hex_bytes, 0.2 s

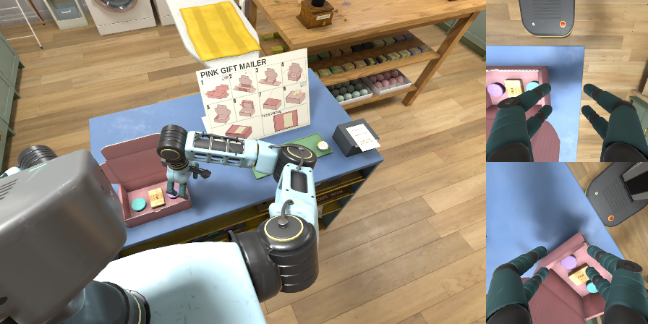R -168 725 402, -3 100 4, -30 3 -95, 57, tips 18 -37 131, 19 37 131, -19 37 131, -19 -37 131. L -412 689 302, 0 100 0, -94 0 -35, 46, tips 19 31 131, 19 -31 131, -19 -31 131, -19 31 131. Base. Camera 1627, 2 83 56, 100 -2 0

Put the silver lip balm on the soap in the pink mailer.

9C768980A80C7F4A737B88008008008008008008008008008008008008017FC7FF800800800974800800800800800800800800800800800800800800800
